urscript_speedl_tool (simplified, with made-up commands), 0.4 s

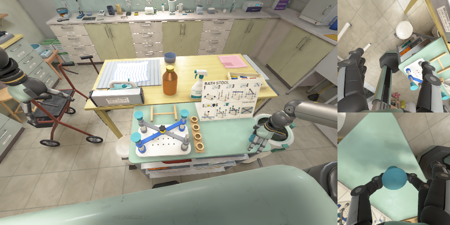R 544 702 312, 0 100 0, -41 0 -91, 28, tips 0 -24 143, 23 86 141, 0 22 145, -23 86 141. L -498 394 313, 0 100 -1, 64 1 77, 126, tips 0 76 145, 23 -74 147, 0 -74 147, -23 -74 147. Base. Camera 760, 0 80 59, 100 0 0

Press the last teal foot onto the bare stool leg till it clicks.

right: speedl(in_tool([-0.035, 0.018, -0.026, 0.00, 0.00, 0.00]), a=5)
right: rq_move(228)
right: set_thumb([0.000, 0.000, 0.000])
right: set_index([0.000, -0.011, 0.005])
right: set_middle([0.000, 0.000, 0.000])
right: set_ring([0.000, -0.012, 0.006])
left: speedl(in_tool([0.001, 0.000, 0.000, 0.00, 0.00, 0.00]), a=5)
left: rq_move(0)
left: set_thumb([0.000, 0.000, 0.000])
left: set_index([0.000, 0.000, 0.000])
left: set_middle([0.000, 0.000, 0.000])
left: set_ring([0.000, 0.000, 0.000])
set_base([0.000, 0.000, 0.000])
